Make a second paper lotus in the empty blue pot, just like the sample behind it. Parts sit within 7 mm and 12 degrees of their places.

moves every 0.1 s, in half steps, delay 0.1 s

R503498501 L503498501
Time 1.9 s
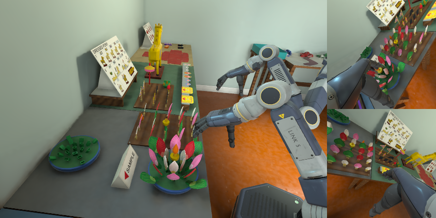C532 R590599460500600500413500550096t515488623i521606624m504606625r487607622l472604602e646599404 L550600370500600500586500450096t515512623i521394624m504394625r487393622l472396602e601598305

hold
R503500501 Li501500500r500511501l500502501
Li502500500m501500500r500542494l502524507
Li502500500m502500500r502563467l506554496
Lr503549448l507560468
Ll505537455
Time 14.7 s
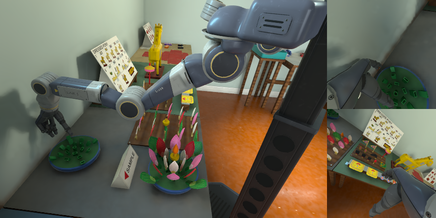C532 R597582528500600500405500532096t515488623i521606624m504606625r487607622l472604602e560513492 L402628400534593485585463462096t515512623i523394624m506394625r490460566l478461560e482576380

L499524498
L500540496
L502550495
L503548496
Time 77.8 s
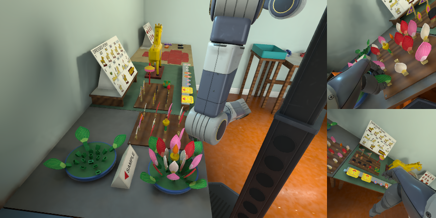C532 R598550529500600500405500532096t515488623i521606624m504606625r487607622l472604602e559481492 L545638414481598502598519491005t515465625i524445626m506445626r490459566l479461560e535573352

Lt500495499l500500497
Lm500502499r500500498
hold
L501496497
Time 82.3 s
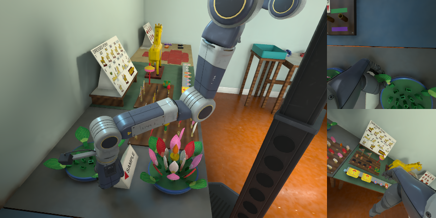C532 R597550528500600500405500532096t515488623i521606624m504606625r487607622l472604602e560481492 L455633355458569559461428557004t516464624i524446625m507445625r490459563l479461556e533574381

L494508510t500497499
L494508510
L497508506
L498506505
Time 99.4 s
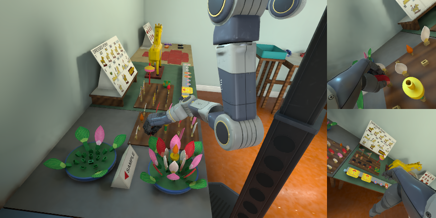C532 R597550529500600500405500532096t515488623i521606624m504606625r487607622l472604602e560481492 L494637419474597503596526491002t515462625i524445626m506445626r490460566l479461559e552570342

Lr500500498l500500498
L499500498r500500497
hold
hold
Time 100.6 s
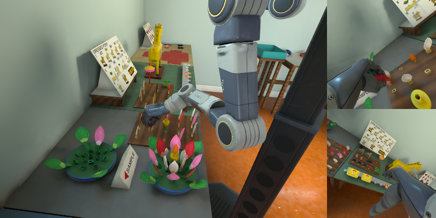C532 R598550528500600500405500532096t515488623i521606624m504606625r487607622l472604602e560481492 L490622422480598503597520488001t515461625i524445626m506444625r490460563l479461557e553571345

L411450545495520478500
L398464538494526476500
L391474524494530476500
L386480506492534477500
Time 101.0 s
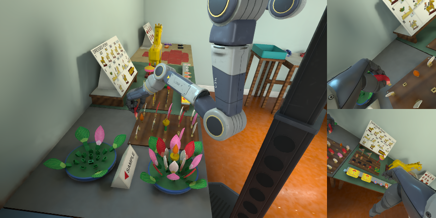C532 R597550529500600500405500532096t515488623i521606624m504606625r487607622l472604602e560481492 L470612432498600501596502472001t515461624i524445626m506444625r490460563l479461557e545576368

L389482487491540478500
L393482469489542479500
L399482450488542482500
L405484437487542484500t501497499i499502499m500502499r500499499l500500499
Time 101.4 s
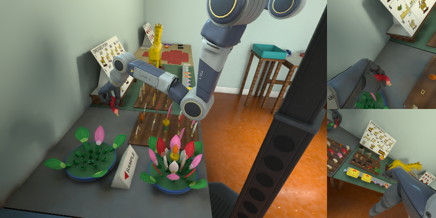C532 R597550529500600500405500532096t515488623i521606624m504606625r487607622l472604602e560481492 L443608426516598490580481444001t515461624i524445626m506444625r490460563l479461557e525571388

L417500429487540489500
L429522427488536490500
L445546430489530492500
L456564439491526496500
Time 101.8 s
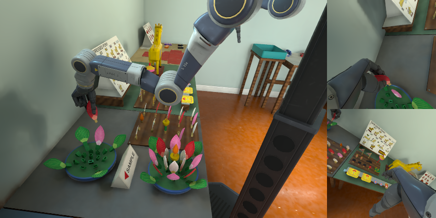C532 R597550529500600500405500532096t515488623i521606624m504606625r487607622l472604602e560481492 L428611412520595478562470428001t516461624i524445625m506445625r490459562l479461556e505563390

L469568455495518498500
L483560473497510499500
L495542487498506501500
L501522497
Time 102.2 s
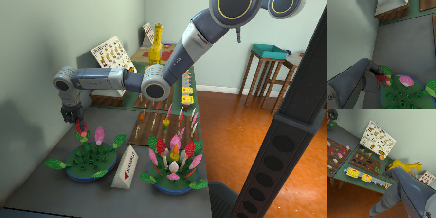C532 R597550528500600500405500532096t515488623i521606624m504606625r487607622l472604602e560481492 L422625403520594472553466422001t516461624i524445625m506445625r490459562l479461556e499560387

L503508501
hold
hold
hold
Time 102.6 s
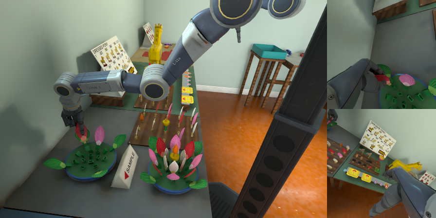C532 R597550528500600500405500532096t515488623i521606624m504606625r487607622l472604602e560481492 L422627403519594472552466422001t516461624i524445625m506445625r490459562l479461556e499560386

L505502497497498499500
L510506497495496498500
L510506497496498497500
L505502497
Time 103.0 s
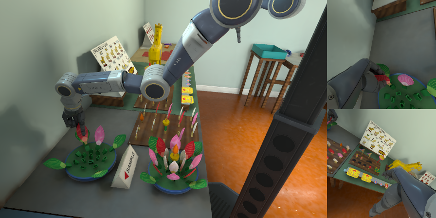C532 R597550528500600500405500532096t515488623i521606624m504606625r487607622l472604602e560481492 L423628403520593470553463424001t516461624i524445625m506445625r490459562l479461556e499560387

L503502496
L504504495
L506506494
L505506493
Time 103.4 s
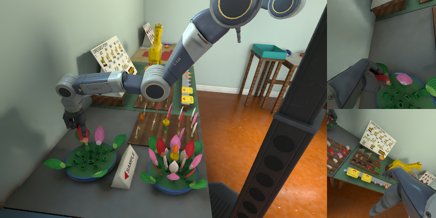C532 R597550528500600500405500532096t515488623i521606624m504606625r487607622l472604602e560481492 L424630402521593470553463424001t516461624i524445625m506445625r490459562l479461556e500560386

L505508493
L505512493
L505512493
L506508494
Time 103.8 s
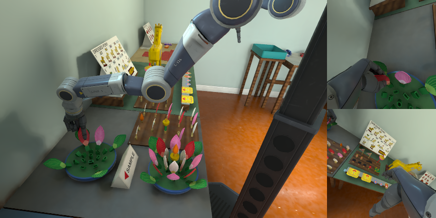C532 R597550528500600500405500532096t515488623i521606624m504606625r487607622l472604602e560481492 L425632401521593470553463424001t516461624i524445625m506445625r490459562l479461556e500561386

hold
L502500499
hold
hold
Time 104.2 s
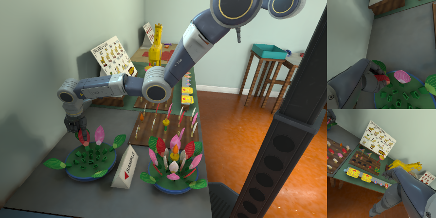C532 R597550528500600500405500532096t515488623i521606624m504606625r487607622l472604602e560481492 L425632401521593470553463424001t516461624i523445625m506445625r490459562l479461556e500561385

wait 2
Lt500498500i500501500m500501500
Lt500501500i500501500m500501500
Lt500502500i500499500m500498500
Lt500503500i500497500m500497500
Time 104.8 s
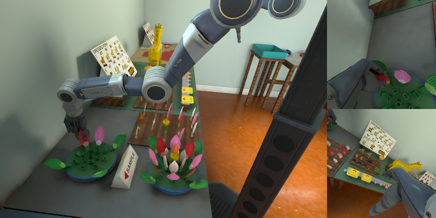C532 R597550528500600500405500532096t515488623i521606624m504606625r487607622l472604602e560481492 L425633400521593470553463424002t515462625i524445626m506445625r490459562l479461556e500561385

Lt500504500i500495500m500495500
Lt500507500i500492500m500493500r500500501l500500501
Lr500500502l500500502
hold
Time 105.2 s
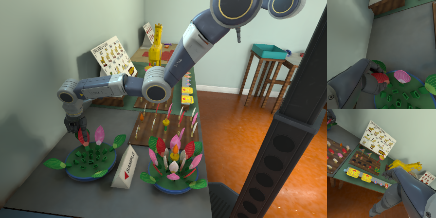C532 R597550528500600500405500532096t515488623i521606624m504606625r487607622l472604602e560481492 L425633400521593470553463424016t515469625i524438625m506437625r490459563l478461557e500561385

Lr500500502l500500502
hold
L501494502r500501501
L500486504r500501501l501500501
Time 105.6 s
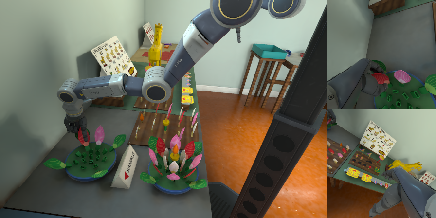C532 R597550528500600500405500532096t515488623i521606624m504606625r487607622l472604602e560481492 L425632401521593470553463424019t515470625i524436625m506436625r490460565l478461559e500561385

L496472509
L492458515
L490446519
L491438521500498500500
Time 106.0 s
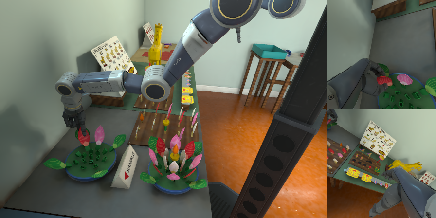C532 R597550528500600500405500532096t515488623i521606624m504606625r487607622l472604602e560481492 L423624404520593470553463424019t515470625i524436625m506436625r490460566l479461560e499560387

L499442532503494501500
L512452552505488504500
L528468574507482505500
L540484592511474508500
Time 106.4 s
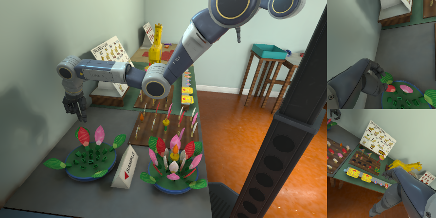C532 R597550528500600500405500532096t515488623i521606624m504606625r487607622l472604602e560481492 L425614415520595474560467427019t515470625i524436625m506436625r490460566l479461560e503561391

L548496603512470510500e557522531
L554500605511470512500
L561500601511468512500
L568500598512468514500
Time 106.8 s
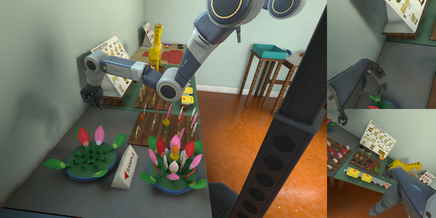C532 R597550529500600500405500532096t515488623i521606624m504606625r487607622l472604602e560481492 L436614439516598487578479441019t515470625i524436625m506436625r490460566l479461560e517566396

L576500591511470517500
L584500585511470517500
L591500578511470517500
L600500569510470519500
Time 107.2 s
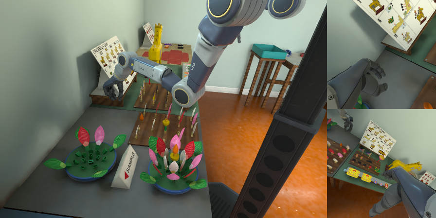C532 R598550529500600500405500532096t515488623i521606624m504606625r487607622l472604602e560481492 L456614461503600498592496462019t515470625i524436625m506436625r490460566l479461560e530571394

L607502556509472520500
L612502545509474520500
L617502533508476523500
L621502519505478522500
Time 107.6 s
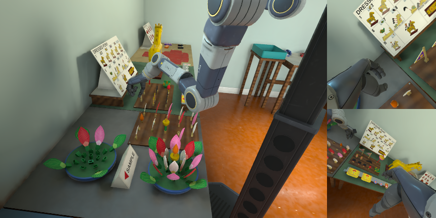C532 R598550529500600500405500532096t515488623i521606624m504606625r487607622l472604602e560481492 L481614470485599503597515480019t515470625i524436625m506436625r490460566l479461560e540573389

L617508511505482522500
L609518501504486520500
L584530496503488514500
L548546497501492506500
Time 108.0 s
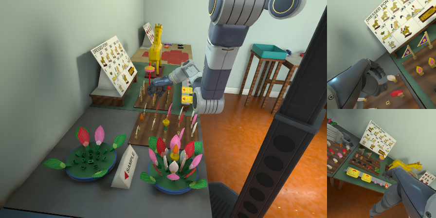C532 R598550529500600500405500532096t515488623i521606624m504606625r487607622l472604602e560481492 L501618471472596503595528489019t515470625i524436625m506436625r490460566l479461560e543574387

L515556499
L495560498500500496500
L486556499501500493500
L486548499
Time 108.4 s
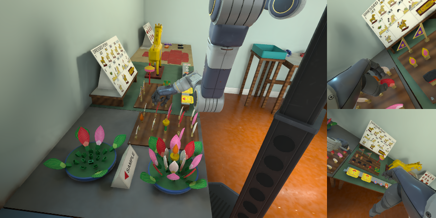C532 R597550529500600500405500532096t515488623i521606624m504606625r487607622l472604602e560481492 L501632471474596503596526491019t515470625i524436625m506436625r490460566l479461560e543573389

L490536498501500497500
L495522498
L496510497
hold
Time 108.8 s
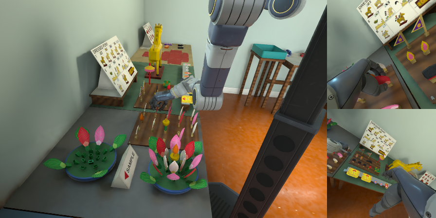C532 R598550529500600500405500532096t515488623i521606624m504606625r487607622l472604602e560481492 L500637471475597503596526491019t515470625i524436625m506436625r490460566l479461560e543573391

hold
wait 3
L500500496
hold
hold
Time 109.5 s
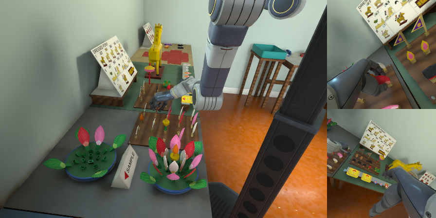C532 R598550529500600500405500532096t515488623i521606624m504606625r487607622l472604602e560481492 L499637471475597503596526491019t515470625i524436625m506436625r490460566l479461560e543573391

L499498498
hold
Lt500495500i500505500m500504500
Lt500494500m500505500
Lt500494500i500506500m500505500
Lt500495500i500506500m500505500
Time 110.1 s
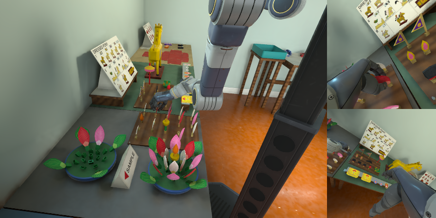C532 R598550529500600500405500532096t515488623i521606624m504606625r487607622l472604602e560481492 L499637471475597503596526491008t515465625i524441626m506441625r490460566l479461560e543573391

Lt500495500i500506500m500505500
Lt500495500i500506500m500505500
Lt500499500i500502500m500505500
Lt500495498i499503498m500501499l500500499
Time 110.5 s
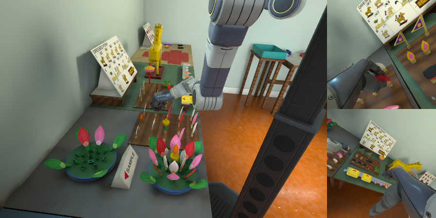C532 R598550529500600500405500532096t515488623i521606624m504606625r487607622l472604602e560481492 L499637471475597503596526491002t515463625i524446626m506446626r490460566l479461560e543573391

Lr500499498l500500498
hold
L499498498r500500497l500500498
hold
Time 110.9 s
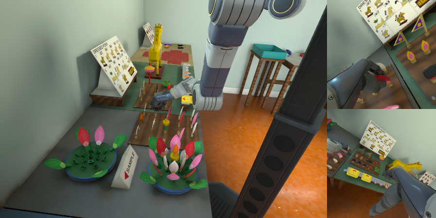C532 R598550529500600500405500532096t515488623i521606624m504606625r487607622l472604602e560481492 L499637471475597503596526491001t515461625i524446625m506445625r490460563l479461557e543573391

L499496498
L499492498
L498484496
L500470496
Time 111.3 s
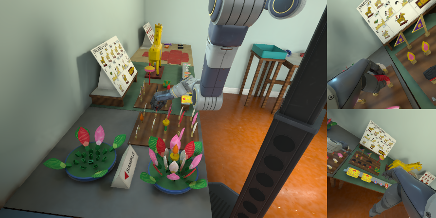C532 R598550529500600500405500532096t515488623i521606624m504606625r487607622l472604602e560481492 L499635471475597503596526491001t515461624i524446625m506445625r491460563l479461557e543573390

L496456493499498498500
L479444482500488496500
L459438465502478495500
L440442446501468493500
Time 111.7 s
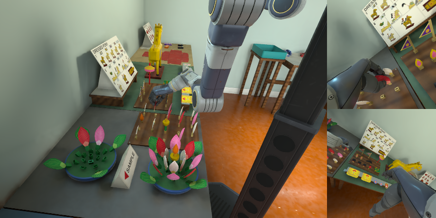C532 R598550529500600500405500532096t515488623i521606624m504606625r487607622l472604602e560481492 L495624467477597501597523499001t515461624i524446625m506444625r491460563l479461557e543574388

L427448430501458488500
L422460421502452487500
L423472414504450486500
L427484405504448486500
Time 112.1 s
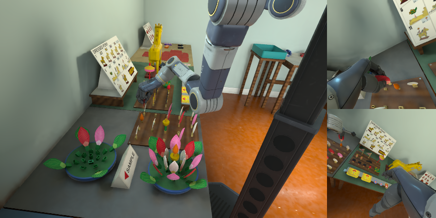C532 R597550529500600500405500532096t515488623i521606624m504606625r487607622l472604602e560481492 L478615451487599497593513533001t515461624i524446625m506444625r491460563l479461557e541574388

L431492401507444487500e493496513
L436494396510440488500
L443496392510440488500
L448496389512438489500t501496499i500502500m500502499r499499499l500500499
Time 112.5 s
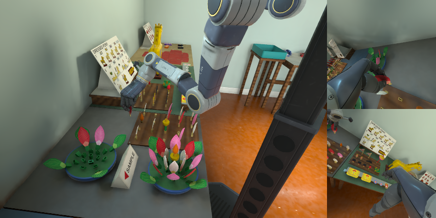C532 R598550529500600500405500532096t515488623i521606624m504606625r487607622l472604602e560481492 L464614428498600500571501571001t515461624i524446625m506444625r491460563l479461557e538573390

L453496387513436491500
L461500385516434492500
L466504385517432493500
L473512385518432495500
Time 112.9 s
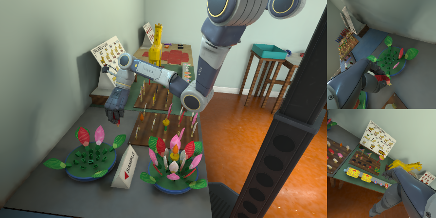C532 R597550529500600500405500532096t515488623i521606624m504606625r487607622l472604602e560481492 L454614401502599515520485597001t515461625i524446626m506445625r490459562l478461556e533572392

L477518385517432498500
L482520385518432500500
L486520388517432502500
L491524394516436505500
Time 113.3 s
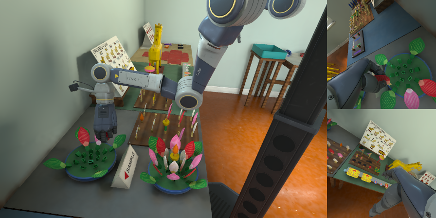C532 R597550529500600500405500532096t515488623i521606624m504606625r487607622l472604602e560481492 L450618379493596526476473593001t515461625i524446626m506445625r490459562l478461556e526570393

L494528404514444506500
L497532431509460504500
L499534460504476503500
L500526484501490502500
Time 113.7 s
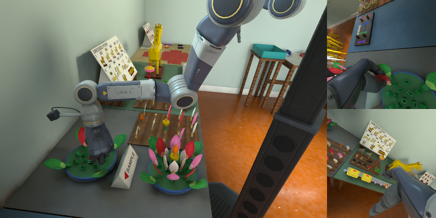C532 R597550528500600500405500532096t515488623i521606624m504606625r487607622l472604602e560481492 L449625364481594530449465578001t515461625i524446626m506445625r490459562l478461556e520569391

L501516497
L502506499500500500500
L502500499
hold
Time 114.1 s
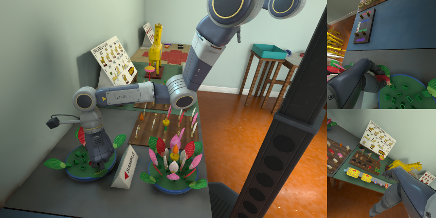C532 R597550529500600500405500532096t515488623i521606624m504606625r487607622l472604602e560481492 L449627363480593529448464577001t515461625i524446626m506445625r490459562l478461556e520569391

hold
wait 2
L503498501
hold
hold
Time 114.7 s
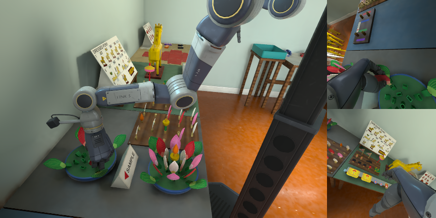C532 R597550528500600500405500532096t515488623i521606624m504606625r487607622l472604602e560481492 L449627364480594529448465578001t515461625i524446626m506445625r490459562l478461556e520569391

L502500499
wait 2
L501500502502496499500
L498502505502492499500
L498506505
L498508505
